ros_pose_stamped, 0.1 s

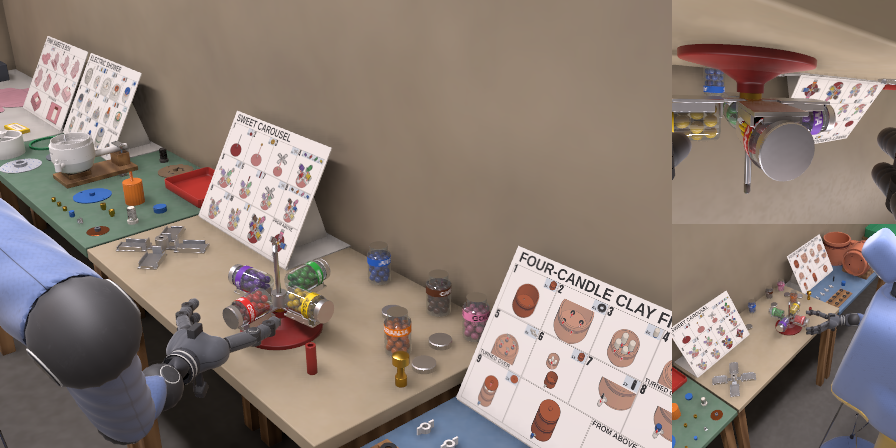R 589 -304 85, 80 59 -8, -59 81 0, 146, tips 0 -85 177, 15 83 179, -15 84 179. Base. Camera -5 -1582 899, 50 76 -41, 82 -57 -5
pose: {position: {x: 0.5885, y: -0.3039, z: 0.0850}, orientation: {x: -0.228, y: 0.700, z: 0.211, w: 0.644}}
gripper: {position: 0.1462}
thumb: {thumb_x: 0.0000, thumb_y: -0.0851, thumb_z: 0.1768}
index: {index_x: 0.0152, index_y: 0.0834, index_z: 0.1787}
middle: {middle_x: -0.0152, middle_y: 0.0838, middle_z: 0.1785}
base: {forward: 0.0000, left: 0.0000, turn_left: 0.000}

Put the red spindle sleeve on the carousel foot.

pose: {position: {x: 0.5826, y: -0.3143, z: 0.0913}, orientation: {x: -0.240, y: 0.732, z: 0.197, w: 0.607}}
gripper: {position: 0.1278}
thumb: {thumb_x: 0.0000, thumb_y: -0.0751, thumb_z: 0.1768}
index: {index_x: 0.0152, index_y: 0.0724, index_z: 0.1787}
middle: {middle_x: -0.0152, middle_y: 0.0728, middle_z: 0.1785}
base: {forward: 0.0000, left: 0.0000, turn_left: 0.001}
